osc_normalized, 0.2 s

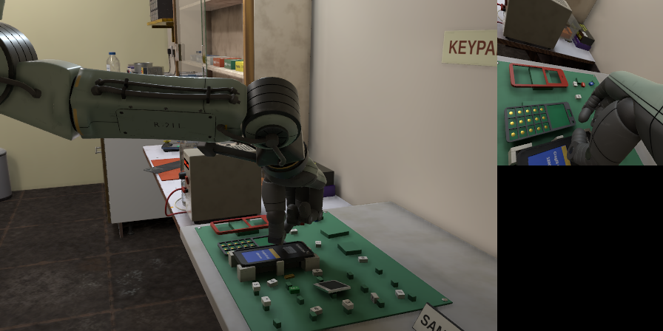R 510 118 30, -1 6 -100, 48 87 5, 4, tips 22 39 128, 24 72 130, 8 52 89, -13 48 79. Base. Camera 397 -592 342, 7 96 -26, 100 -8 -1

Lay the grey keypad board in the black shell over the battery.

[-0.005, 0.032, -0.003, -0.013, -0.005, -0.210, 0.94, 0.000, 0.000, 0.000, 0.002, 0.007, 0.003, 0.000, 0.000, 0.000, 0.000, 0.000, 0.000, 0.000, 0.000, 0.000]
